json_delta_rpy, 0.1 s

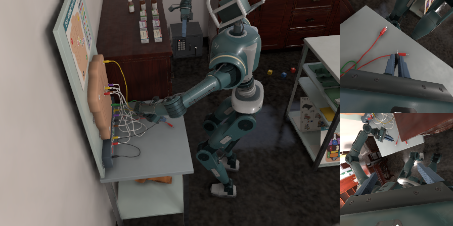R 324 -87 1177, -5 60 -80, 17 -79 -59, 110. L 380 240 803, -42 -49 -76, -73 69 -4, 11. Base. Camera -22 1460 2028, 21 -71 -68, -97 -24 -4

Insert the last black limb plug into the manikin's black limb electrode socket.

{"left": {"position": {"x": -10.0, "y": 5.8, "z": 15.8}, "rotation": {"roll": -0.4, "pitch": -6.6, "yaw": -6.2}, "grip": 0.00}}
